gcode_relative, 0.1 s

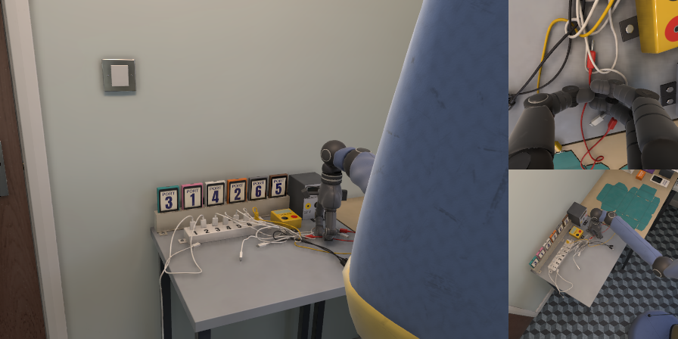R 732 -647 4, 0 1 -100, 74 -68 -1, 0, tips 0 -9 159, 15 5 160, -15 4 160. Base. Camera 47 349 602, 67 -67 -31, -70 -72 4

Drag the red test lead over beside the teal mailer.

G91 G1 X-1.1 Y-0.9 Z3.4
